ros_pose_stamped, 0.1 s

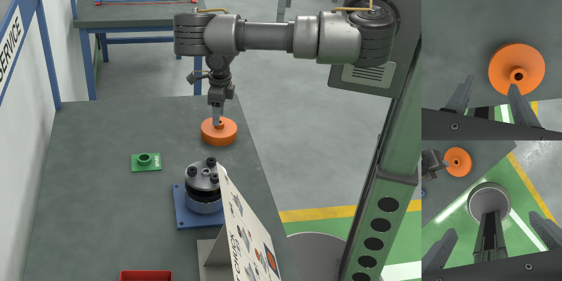R 300 -101 410, 0 0 -100, 0 -100 0, 110. L 439 74 112, -1 0 -100, 7 -100 0, 52. Base. Camera 130 1256 957, 21 -76 -61, -96 -29 3
right_pose: {position: {x: 0.3002, y: -0.1010, z: 0.4102}, orientation: {x: 1.000, y: 0.000, z: 0.000, w: 0.000}}
right_gripper: {position: 0.1100}
left_pose: {position: {x: 0.4387, y: 0.0735, z: 0.1120}, orientation: {x: -0.999, y: -0.037, z: 0.004, w: 0.002}}
left_gripper: {position: 0.0518}
base: {forward: 0.0000, left: 0.0000, turn_left: 0.000}

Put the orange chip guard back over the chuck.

right_pose: {position: {x: 0.2998, y: -0.1008, z: 0.4102}, orientation: {x: 1.000, y: 0.000, z: 0.000, w: 0.000}}
left_pose: {position: {x: 0.4469, y: 0.0326, z: 0.0933}, orientation: {x: -0.985, y: -0.171, z: 0.001, w: -0.001}}
